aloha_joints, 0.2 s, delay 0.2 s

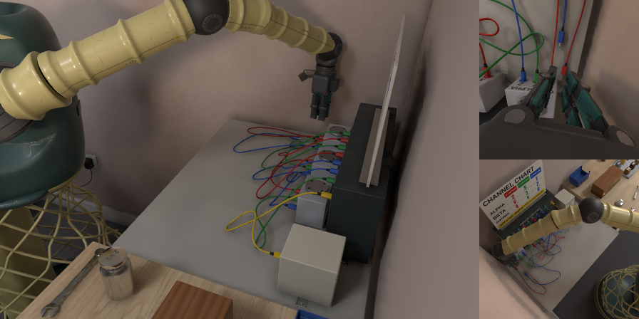R joints 114 0 27 54 -27 -66 71, 975 -37 120, 0 0 -100, 73 69 0, 20. Torso joints 636. Base. Camera 402 -1113 709, 21 81 -55, 97 -26 0
[1.998, -0.001, 0.473, 0.943, -0.472, -1.150, 1.233, 0.18, 0.636, 0.000, 0.000, 0.000]

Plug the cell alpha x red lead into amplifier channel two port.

[1.990, -0.005, 0.471, 0.948, -0.473, -1.131, 1.233, 0.18, 0.636, 0.000, 0.000, 0.000]
